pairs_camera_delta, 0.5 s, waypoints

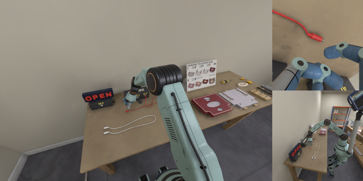R -71 139 799, -30 79 53, -85 3 -53, 29, tips 0 28 102, 17 10 133, -18 10 133. Base. Camera 709, 0 -74 -67

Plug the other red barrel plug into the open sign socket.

position x=+4 y=+50 z=+46 rotation rx=-0.1 ry=+2.2 rz=+2.7 grip=-1 thumb thumb_x=+0 thumb_y=-1 thumb_z=-2 index index_x=+0 index_y=+0 index_z=+1 middle middle_x=+0 middle_y=+0 middle_z=+0 | base forward=+0 left=+0 turn_left=+0.0
